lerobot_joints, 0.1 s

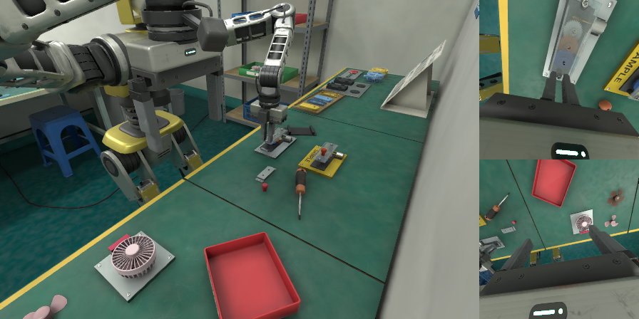R joints 119 50 -95 88 -72 108 -136, 453 -274 314, 0 0 -100, -7 -100 0, 110. L joints 108 43 -124 121 -90 64 -14, 362 166 56, 0 0 -100, 100 3 0, 13. Torso joints 376. Base. Camera 709 -514 485, -46 68 -56, 83 55 -1
{"right_j1.pos": 118.7, "right_j2.pos": 49.6, "right_j3.pos": -94.5, "right_j4.pos": 87.9, "right_j5.pos": -71.6, "right_j6.pos": 107.8, "right_j7.pos": -135.5, "right_grip.pos": 100, "left_j1.pos": 107.7, "left_j2.pos": 42.6, "left_j3.pos": -124.4, "left_j4.pos": 120.9, "left_j5.pos": -89.8, "left_j6.pos": 64.4, "left_j7.pos": -14.1, "left_grip.pos": 12, "t1.pos": 376.1, "forward.pos": 0.0, "left.pos": 0.0, "turn_left.pos": 0.0}

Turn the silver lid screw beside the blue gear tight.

{"right_j1.pos": 118.8, "right_j2.pos": 49.6, "right_j3.pos": -94.5, "right_j4.pos": 87.8, "right_j5.pos": -71.5, "right_j6.pos": 107.9, "right_j7.pos": -135.6, "right_grip.pos": 100, "left_j1.pos": 108.0, "left_j2.pos": 42.4, "left_j3.pos": -124.7, "left_j4.pos": 120.9, "left_j5.pos": -89.5, "left_j6.pos": 64.2, "left_j7.pos": 13.9, "left_grip.pos": 12, "t1.pos": 375.4, "forward.pos": -0.1, "left.pos": 0.0, "turn_left.pos": 0.0}
